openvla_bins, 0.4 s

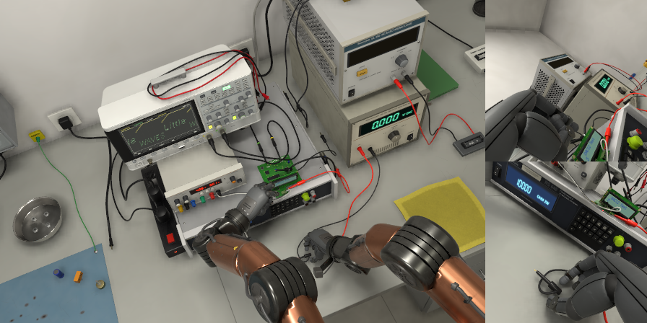R 179 244 1278, -19 60 77, -37 -77 51, 11, tips 13 22 105, 13 56 105, 5 37 63, -9 34 55. L 83 82 1207, 59 -17 79, -32 85 41, 0, tips 18 -37 67, 15 -40 104, 5 -37 62, -8 -34 55. Camera 1229, -15 -54 -83

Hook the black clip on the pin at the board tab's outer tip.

128 128 128 128 128 128 26 127 132 128 128 125 128 128 128 128 128 128 128 128 128 128 128 128 128 0 128 128 128 128 128 128 128 128 128 128 128 128
